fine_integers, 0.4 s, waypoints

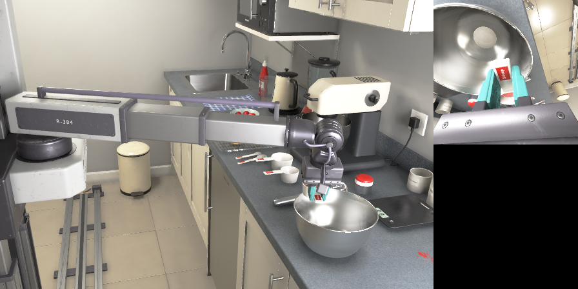R 751 -285 1107, 5 17 -98, -96 29 1, 21. Base. Camera 223 -1155 1658, 25 89 -39, 96 -26 2
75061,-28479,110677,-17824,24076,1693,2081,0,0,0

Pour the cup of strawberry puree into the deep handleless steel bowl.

76950,-35655,110658,-16489,24973,1484,0,1,9,0
